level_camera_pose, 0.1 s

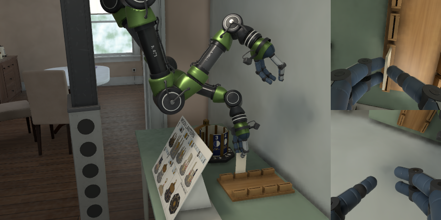R 386 203 1047, 50 87 2, -47 25 85, 24, tips 0 -21 145, 12 20 147, -12 20 147. L 315 553 1176, 9 99 14, 22 11 -97, 2, tips 0 10 145, 12 -9 147, -12 -9 147. Base. Camera 682, -1 29 96, 100 2 0
R596551512550587502453525585024t500500500i500500500m500500500 L579638544509599514522511403002t500500500i500500500m500500500 B500500500

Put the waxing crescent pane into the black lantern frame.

Rt500499500 L579638544509599514522511403000t500496500i500504500m500504500
